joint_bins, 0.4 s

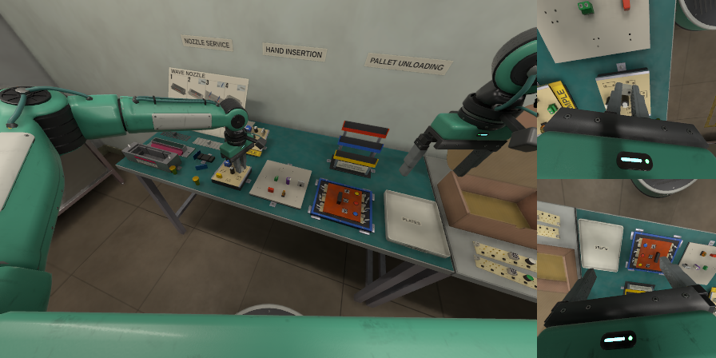R joints 112 73 -89 124 -72 104 -127, 429 -353 270, 0 0 -100, 0 100 0, 110. L joints 98 27 -108 90 97 -75 113, 626 107 78, 0 0 -100, -78 62 0, 16. Torso joints 473. Camera 134 0 563, 67 1 -74, 1 -100 0

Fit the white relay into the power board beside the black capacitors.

128 128 128 128 128 128 128 255 123 133 124 131 123 135 180 27 128
